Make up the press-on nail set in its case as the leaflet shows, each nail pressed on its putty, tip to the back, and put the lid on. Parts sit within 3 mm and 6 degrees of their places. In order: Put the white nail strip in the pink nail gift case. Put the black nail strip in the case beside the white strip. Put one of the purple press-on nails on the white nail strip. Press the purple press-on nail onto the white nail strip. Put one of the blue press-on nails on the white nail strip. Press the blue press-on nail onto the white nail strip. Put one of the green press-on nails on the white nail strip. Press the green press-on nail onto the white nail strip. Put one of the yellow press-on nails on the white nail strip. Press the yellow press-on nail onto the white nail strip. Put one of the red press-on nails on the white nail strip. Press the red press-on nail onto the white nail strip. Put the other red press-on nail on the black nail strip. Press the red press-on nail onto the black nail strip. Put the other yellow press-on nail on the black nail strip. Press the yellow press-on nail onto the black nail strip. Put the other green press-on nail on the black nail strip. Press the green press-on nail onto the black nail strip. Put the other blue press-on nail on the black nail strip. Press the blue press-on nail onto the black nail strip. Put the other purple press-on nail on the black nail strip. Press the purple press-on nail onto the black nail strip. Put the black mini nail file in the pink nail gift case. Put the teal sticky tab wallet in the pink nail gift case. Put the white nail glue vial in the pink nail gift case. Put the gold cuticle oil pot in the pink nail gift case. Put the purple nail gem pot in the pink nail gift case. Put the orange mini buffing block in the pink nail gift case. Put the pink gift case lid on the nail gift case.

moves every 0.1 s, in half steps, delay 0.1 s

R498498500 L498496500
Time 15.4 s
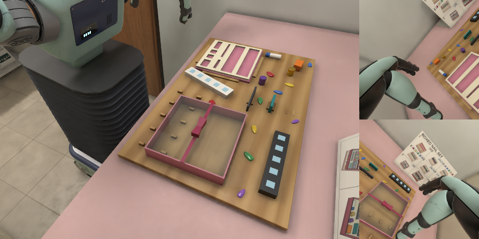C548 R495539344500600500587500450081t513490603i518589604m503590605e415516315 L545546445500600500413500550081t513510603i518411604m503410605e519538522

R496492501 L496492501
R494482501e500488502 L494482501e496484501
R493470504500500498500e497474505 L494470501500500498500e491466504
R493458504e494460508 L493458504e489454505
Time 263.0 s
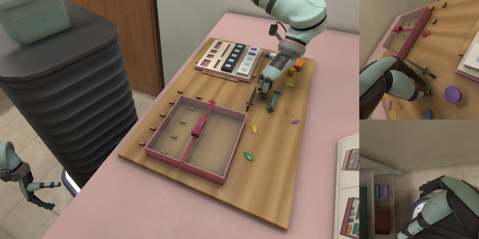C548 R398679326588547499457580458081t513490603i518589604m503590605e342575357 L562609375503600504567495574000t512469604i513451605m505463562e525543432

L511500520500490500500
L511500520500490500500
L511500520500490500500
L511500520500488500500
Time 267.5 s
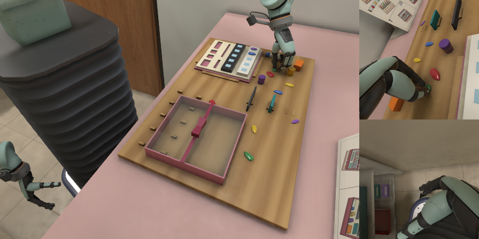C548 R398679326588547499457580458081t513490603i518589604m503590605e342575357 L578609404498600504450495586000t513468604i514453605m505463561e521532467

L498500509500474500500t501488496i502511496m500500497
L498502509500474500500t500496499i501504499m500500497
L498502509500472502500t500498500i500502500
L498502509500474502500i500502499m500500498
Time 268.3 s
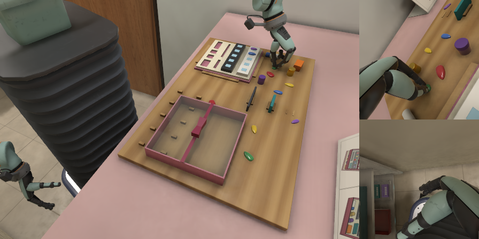C548 R398679326588547499457580458081t513490603i518589604m503590605e342575357 L578609407496600503423495564000t513465604i514455604m506463556e520530469

L499492502
L501478504t500497499i500503499
L504468507t500504501i500498501m500500504
L507470511
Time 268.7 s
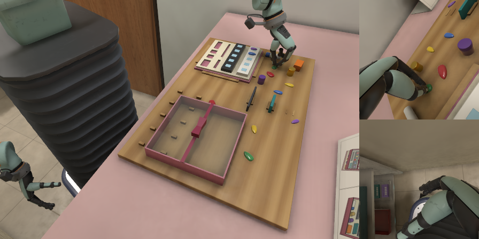C548 R398679326588547499457580458081t513490603i518589604m503590605e342575357 L578607408496600503422495562000t513465603i514455604m506463556e520527471

L509474514
L506484509m500500502
Lm500500503
hold
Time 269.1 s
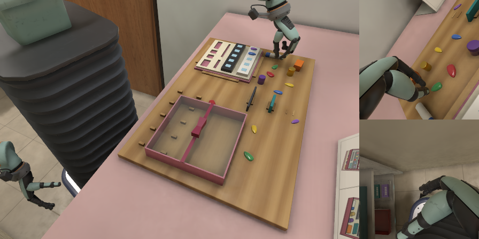C548 R398679326588547499457580458081t513490603i518589604m503590605e342575357 L580603410496600503422495562000t513469604i514453605m506463560e520524472

hold
L495502495498506499500
L491508490497514497500
L491510490497516495500
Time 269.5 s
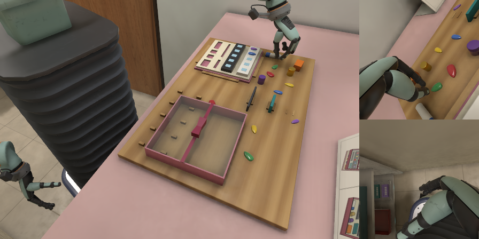C548 R398679326588547499457580458081t513490603i518589604m503590605e342575357 L579604409497600502424496564000t513469604i514453605m506463562e520525472

L492512492497516497500
L492516492497512497500
L494518493498508499500
L497514497
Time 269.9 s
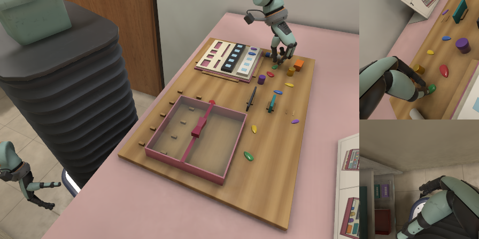C548 R398679326588547499457580458081t513490603i518589604m503590605e342575357 L578608407500600500431500572000t513469604i514453605m506463562e519528471

L497508497500502500500
L498504499
hold
hold
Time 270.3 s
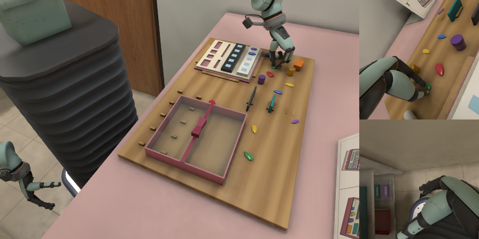C548 R398679326588547499457580458081t513490603i518589604m503590605e342575357 L578610407500600500432500573000t513469604i514453605m506463562e519529470

L498500499500506500500i499500500
L498502499500514500500
L498502499500520500500
L498500499500524500500
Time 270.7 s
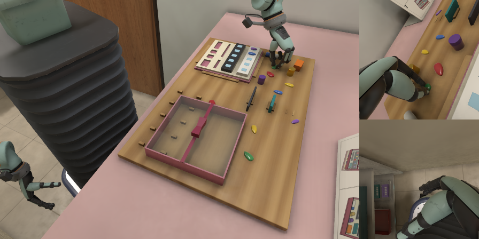C548 R398679326588547499457580458081t513490603i518589604m503590605e342575357 L578610407500600500437500578000t512469604i513452605m506463562e520529470

L498500499500528500500
L498502499500530500500
L498502499500532500500
L498500499500532500500t500500501
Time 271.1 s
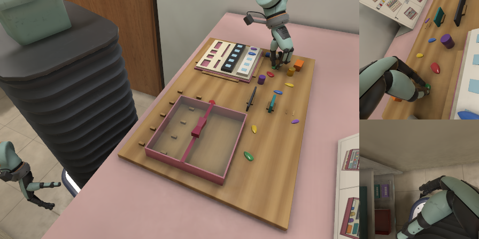C548 R398679326588547499457580458081t513490603i518589604m503590605e342575357 L578610407500600500458500591000t513469604i513452606m506463562e519533469

L495500497500532500500
L497502497500532500500
L498502499500532502500
L498502499500528502500
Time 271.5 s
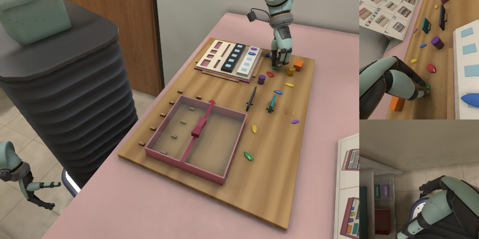C548 R398679326588547499457580458081t513490603i518589604m503590605e342575357 L577609407500600500477500597000t513469605i513452606m506463562e519537465

L498502499500522500500t500501500
L498502499500516500500
L498498500500510500500i500502499
L500490500
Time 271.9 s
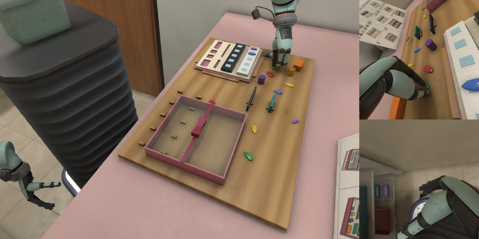C548 R398679326588547499457580458081t513490603i518589604m503590605e342575357 L577609406500600500492500600000t513469605i513452606m506463562e520539463

L504478499
L506468501
L513470501i500499501
L516476500
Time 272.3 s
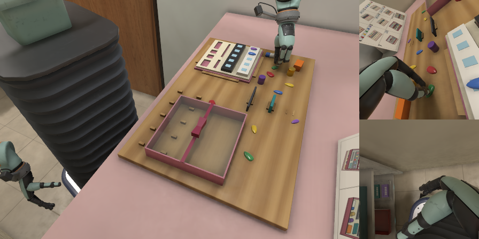C548 R398679326588547499457580458081t513490603i518589604m503590605e342575357 L579605407500600500493500600000t513469605i514454605m506463562e521536463

L510486500
hold
hold
hold
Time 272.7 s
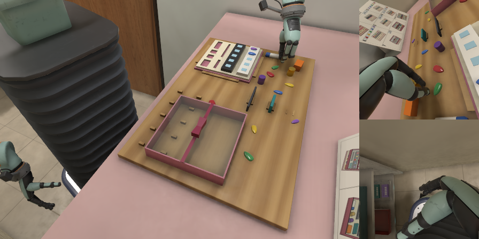C548 R398679326588547499457580458081t513490603i518589604m503590605e342575357 L581603407500600499493501600000t513469605i514452606m506463562e521536462

L494500499502482500500
L489504498504464499500e493478530
L489504498502460500500
L490506500502462501500
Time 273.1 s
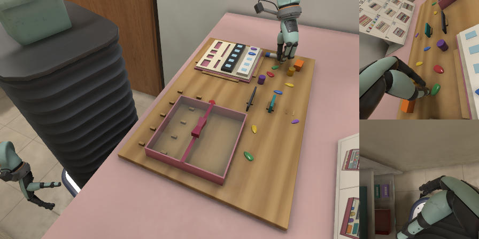C548 R398679326588547499457580458081t513490603i518589604m503590605e342575357 L579605407500600501473499596000t513469605i514452606m506463562e520532467

L490510500502466501500
L492514500502470500500
L494516499500480500500
L496516499500492500500
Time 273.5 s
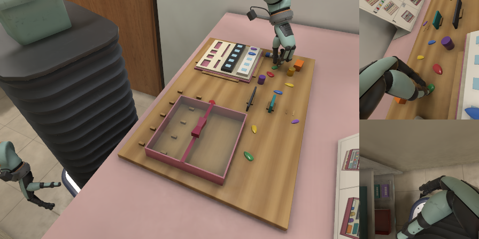C548 R398679326588547499457580458081t513490603i518589604m503590605e342575357 L578608407499600502452497588000t513469605i514452606m506463562e520530469

L498510499
hold
Lt500499499
Li500500499
hold
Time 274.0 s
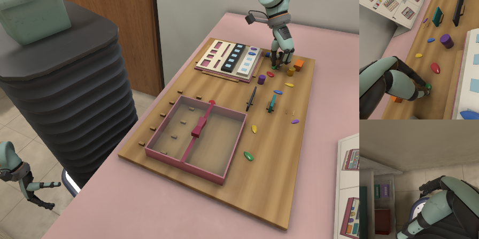C548 R398679326588547499457580458081t513490603i518589604m503590605e342575357 L578609407499600502452497587000t513469605i514452606m506463562e520531468

L498500499502500501500
L498500499505500503500
L500500500504500501500
Lt500499500
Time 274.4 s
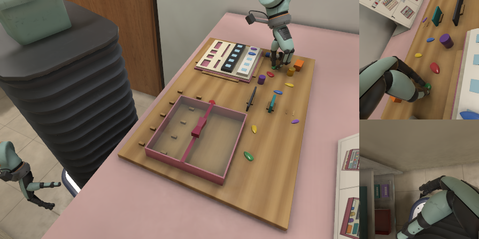C548 R398679326588547499457580458081t513490603i518589604m503590605e342575357 L578610407498600504452495587000t513469604i514452605m506463562e520531467

hold
hold
L498500500500506500500
L498500499500510500500i499501501
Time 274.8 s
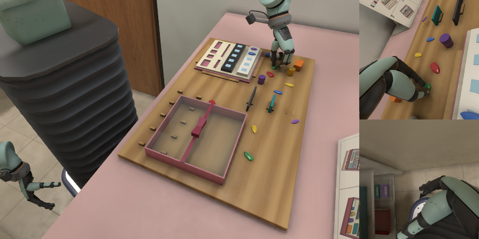C548 R398679326588547499457580458081t513490603i518589604m503590605e342575357 L578610407498600504453495588000t513469604i514452605m506463562e520531467

L498500499500516500500t499499500
L498502499500520500500
L498502499500524500500
L496502499500526500500
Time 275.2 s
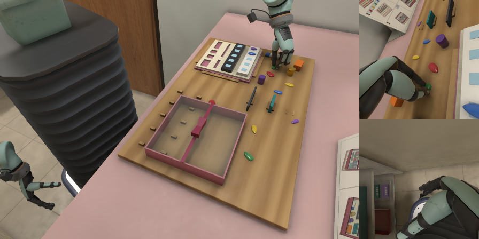C548 R398679326588547499457580458081t513490603i518589604m503590605e342575357 L578609407499600504465495594000t513469605i513453606m506463562e520534466

L496502499500526502500
L496502501502528501500t500499500
L496502499502526500500i500500499
L496502499500524500500
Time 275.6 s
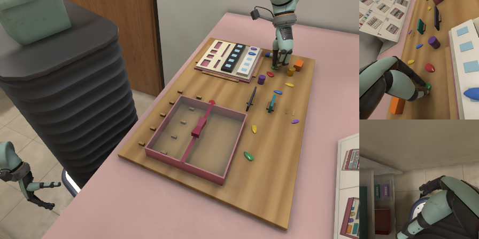C548 R398679326588547499457580458081t513490603i518589604m503590605e342575357 L577610406499600505486495599000t513469605i513453606m506463562e521536463

L498502500500520500500
L498500500500514500500
L498496499
L500490498
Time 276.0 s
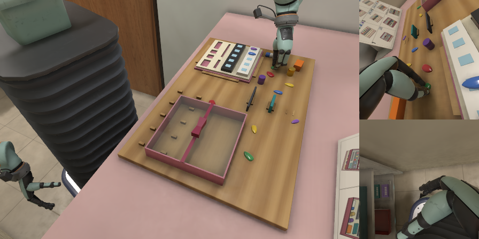C548 R398679326588547499457580458081t513490603i518589604m503590605e342575357 L577609406500600505494495600000t513468605i513452605m506463562e521537462

L502478500
L506468501
L512468499t500501500
L516476500
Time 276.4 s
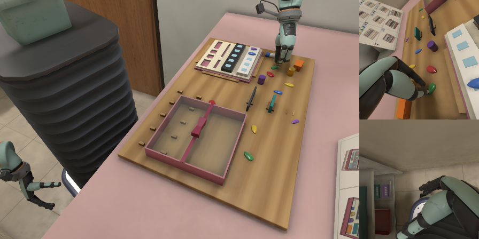C548 R398679326588547499457580458081t513490603i518589604m503590605e342575357 L579604407500600505494495600000t513468605i513453605m506463562e522535462

L510486500
L504492499
hold
hold
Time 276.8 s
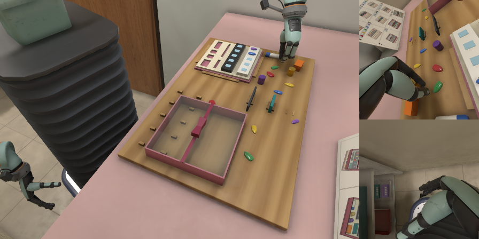C548 R398679326588547499457580458081t513490603i518589604m503590605e342575357 L581603407500600505494495600000t513469605i513453605m506463562e522534461

L498492499
L498488499
hold
hold
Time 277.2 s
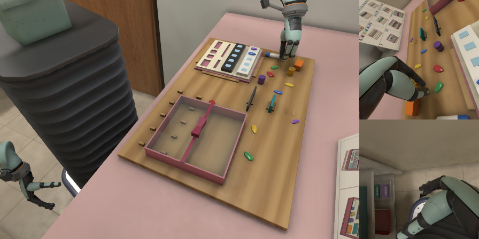C548 R398679326588547499457580458081t513490603i518589604m503590605e342575357 L581602407500600505494495600000t513469605i513453605m506463562e523534461

hold
Lt500501500i500498501
Lt500510502i499488503
Lt500524502i499473502
Lt500534500i499465498
Lt501529498i501474497
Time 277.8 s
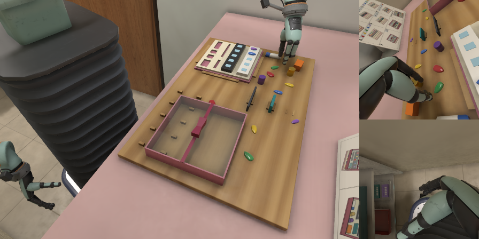C548 R398679326588547499457580458081t513490603i518589604m503590605e342575357 L581602407500600505494495600032t512490607i512427608m506463562e523534461

Lt501521496i501484496
hold
hold
hold
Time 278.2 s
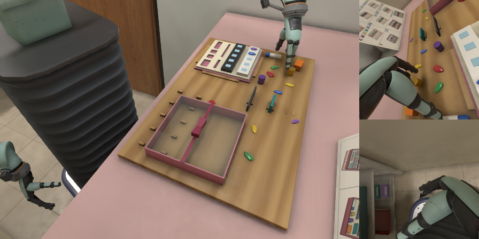C548 R398679326588547499457580458081t513490603i518589604m503590605e342575357 L581602407500600505494495600061t513511603i513411604m506463562e523534461

Li500499500
hold
Lt500494501i500505501
L498500500499494504500t500490499i500512497
L496504501496484511500t500487495i500512495
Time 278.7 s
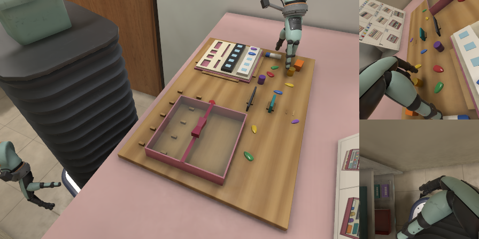C548 R398679326588547499457580458081t513490603i518589604m503590605e342575357 L581602407498600505492495600052t513505604i513418605m506463562e523534461

L497510503494476518500t500486488i500512488
L495514505492472520500t500489488i500511489
L495514503491476516500t500489492i500510493
L496510501493482512500t500490496i501510497
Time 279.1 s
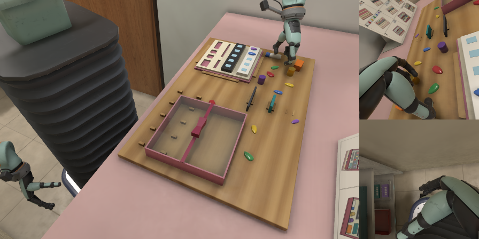C548 R398679326588547499457580458081t513490603i518589604m503590605e342575357 L580606407484599497475498597029t514489592i513433592m506463562e522537460

L498504500497490507500t500492499i500505500
Lt500496499i500505500
Lt500499500i500505500
hold
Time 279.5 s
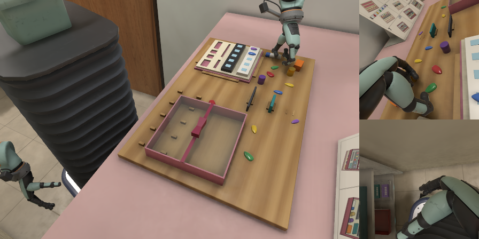C548 R398679326588547499457580458081t513490603i518589604m503590605e342575357 L579607408481598495470499595017t514482590i514441592m506463562e522537460

Lt500499500i500502500
Lt501496500
Lt500499500i500501500
Lt500498499i500504499m500500499
Lt500498500i500501500m499500500
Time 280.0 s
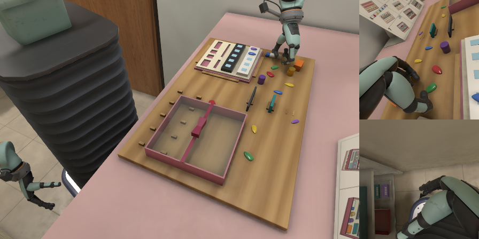C548 R398679326588547499457580458081t513490603i518589604m503590605e342575357 L579607408481598496470499596012t514479590i515445591m505463562e522537460

Lt500497499i500502499
Lt501499500i500498500m500500501
hold
Lt500500501
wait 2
L491504496500496500500
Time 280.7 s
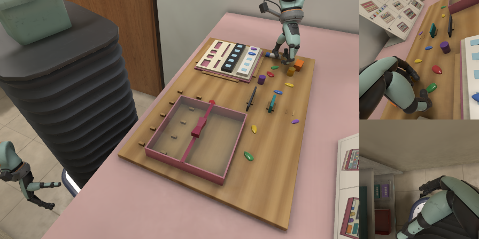C548 R398679326588547499457580458081t513490603i518589604m503590605e342575357 L579607408481598496470499596012t514478591i515443591m505463563e522537460

L482512494e494498512
L482516494500496500500
L487518495500496500500
L491518496
